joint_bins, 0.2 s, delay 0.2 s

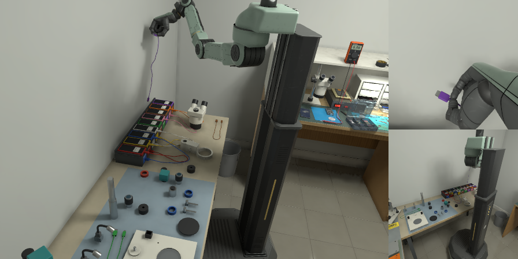R joints 72 71 57 51 -106 -5, 478 -589 1311, 29 49 -82, 87 -50 0, 0, tips 22 45 129, 25 63 131, 8 53 80, -13 51 71. Torso joints 693. Base. Camera 406 1177 1745, -9 -85 -52, -100 7 6

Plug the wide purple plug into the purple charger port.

126 102 165 127 123 137 0 128 129 127 128 126 127 128 129 126 128 128 127 128 128 128 128
